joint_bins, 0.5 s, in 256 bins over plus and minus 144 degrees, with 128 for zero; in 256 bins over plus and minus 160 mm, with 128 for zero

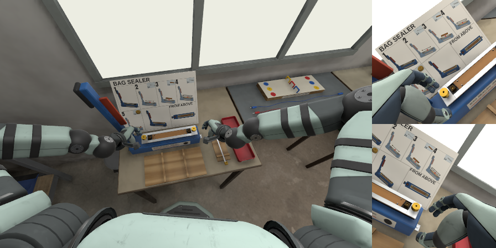R joints 107 30 41 121 15 40 -20, 467 -59 161, 3 36 -93, 99 9 7, 42, tips 13 12 105, 20 66 106, 5 67 105, -8 34 56. L joints 121 63 20 134 12 43 -35, 415 237 157, 8 -29 -95, -98 -20 -2, 42, tips 13 -12 105, 20 -66 106, 5 -67 105, -9 -34 56. Torso joints 837. Base. Head 4 57. Camera 125 7 757, 54 4 -84, 7 -100 0

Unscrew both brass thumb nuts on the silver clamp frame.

128 109 132 112 144 117 132 126 128 127 128 128 128 128 128 128 128 128 129 129 123 101 136 120 159 125 173 126 128 129 128 128 127 128 128 128 128 127 128 128 128 128 128 128 128 128
